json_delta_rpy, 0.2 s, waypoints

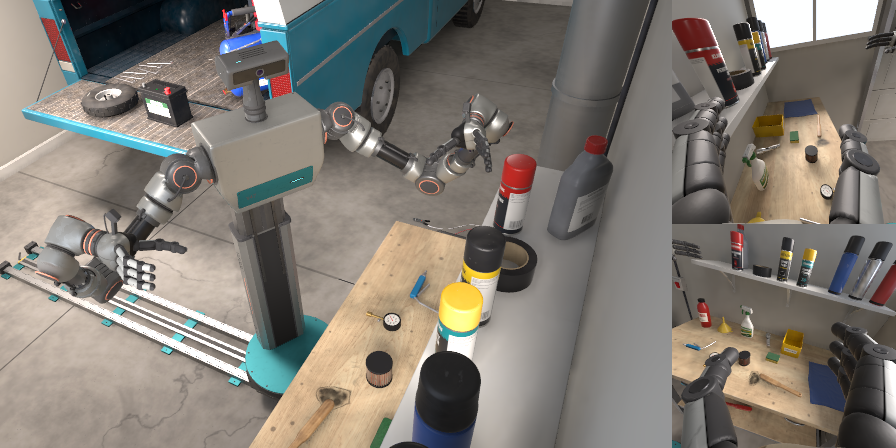R 490 -411 1433, 72 68 -15, 69 -67 27, 107, tips 0 -64 145, 23 61 147, 0 61 147, -23 61 147. L 556 349 1444, 59 -80 -12, -80 -56 -22, 126, tips 0 76 145, 23 -74 147, 0 -74 147, -23 -74 147. Base. Camera 1394 -456 2193, -68 35 -64, 50 86 -6

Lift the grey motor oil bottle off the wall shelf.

{"right": {"position": {"x": 10.1, "y": 38.7, "z": 29.5}, "rotation": {"roll": -0.6, "pitch": 3.5, "yaw": -2.5}, "grip": 0.77, "thumb": {"thumb_x": 0.0, "thumb_y": 6.0, "thumb_z": 0.0}, "index": {"index_x": 0.0, "index_y": -4.0, "index_z": 0.0}, "middle": {"middle_x": 0.0, "middle_y": -4.0, "middle_z": 0.0}, "ring": {"ring_x": 0.0, "ring_y": -4.0, "ring_z": 0.0}}, "left": {"position": {"x": 19.9, "y": 1.9, "z": 37.7}, "rotation": {"roll": -0.3, "pitch": 3.5, "yaw": 8.0}}, "base": {"forward": -0.2, "left": -0.1, "turn_left": 0.0}}
